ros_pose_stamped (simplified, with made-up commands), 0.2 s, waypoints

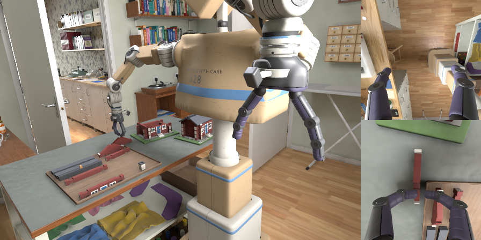R 105 -671 63, 1 0 -100, 1 100 0, 11, tips 0 -14 129, 0 13 129. L 408 391 398, 0 0 -100, 0 -100 0, 126, tips 0 75 146, 0 -74 147. Base. Camera 809 569 575, -67 -68 -30, -70 71 -5
right_pose: {position: {x: 0.1046, y: -0.6715, z: 0.0631}, orientation: {x: 0.006, y: 1.000, z: 0.000, w: 0.003}}
right_gripper: {position: 0.0106}
right_thumb: {thumb_x: 0.0000, thumb_y: -0.0142, thumb_z: 0.1293}
right_index: {index_x: 0.0000, index_y: 0.0130, index_z: 0.1293}
left_pose: {position: {x: 0.4081, y: 0.3907, z: 0.3985}, orientation: {x: -1.000, y: 0.000, z: 0.002, w: 0.001}}
left_gripper: {position: 0.1261}
left_thumb: {thumb_x: 0.0000, thumb_y: 0.0745, thumb_z: 0.1460}
left_index: {index_x: 0.0000, index_y: -0.0741, index_z: 0.1465}
base: {forward: 0.0000, left: 0.0000, turn_left: 0.000}

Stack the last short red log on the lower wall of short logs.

right_pose: {position: {x: 0.1435, y: -0.5986, z: 0.0623}, orientation: {x: 0.006, y: 1.000, z: 0.002, w: -0.001}}
right_gripper: {position: 0.0134}
right_thumb: {thumb_x: 0.0000, thumb_y: -0.0151, thumb_z: 0.1303}
right_index: {index_x: 0.0000, index_y: 0.0150, index_z: 0.1312}
left_pose: {position: {x: 0.4084, y: 0.3908, z: 0.3982}, orientation: {x: -1.000, y: 0.000, z: 0.001, w: 0.000}}
base: {forward: -0.0001, left: 0.0000, turn_left: 0.000}
